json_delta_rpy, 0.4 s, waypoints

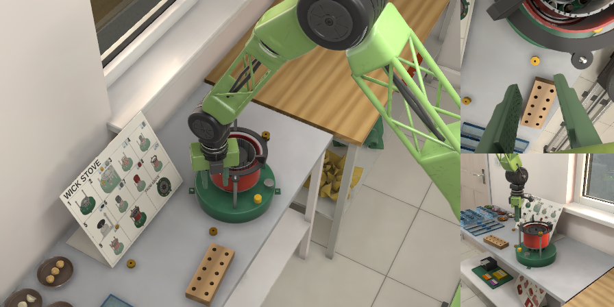R 791 35 176, 0 -1 -100, -77 -64 1, 39. Base. Camera 246 886 1445, 33 -57 -75, -86 -51 0

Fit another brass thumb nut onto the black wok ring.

{"arm": {"position": {"x": -9.2, "y": 23.5, "z": -149.0}, "rotation": {"roll": 0.3, "pitch": -0.2, "yaw": -7.6}}, "base": {"forward": -0.1, "left": 0.1, "turn_left": 0.0}}
